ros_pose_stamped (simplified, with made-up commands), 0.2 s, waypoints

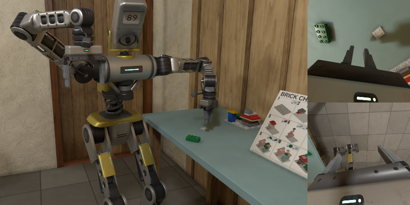R 369 -321 344, 0 0 -100, 0 -100 0, 110. L 274 354 72, 0 0 -100, -29 96 0, 30. Base. Camera 1286 -647 497, -81 53 -23, 55 84 1
right_pose: {position: {x: 0.3693, y: -0.3209, z: 0.3436}, orientation: {x: -1.000, y: 0.000, z: 0.000, w: 0.000}}
right_gripper: {position: 0.1100}
left_pose: {position: {x: 0.2742, y: 0.3540, z: 0.0725}, orientation: {x: -0.146, y: 0.989, z: 0.002, w: 0.002}}
left_gripper: {position: 0.0299}
base: {forward: 0.0000, left: 0.0000, turn_left: 0.000}

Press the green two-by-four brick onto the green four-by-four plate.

right_pose: {position: {x: 0.3696, y: -0.3209, z: 0.3439}, orientation: {x: -1.000, y: 0.000, z: 0.000, w: 0.001}}
left_pose: {position: {x: 0.2930, y: 0.2610, z: 0.0587}, orientation: {x: -0.205, y: 0.979, z: -0.003, w: 0.000}}
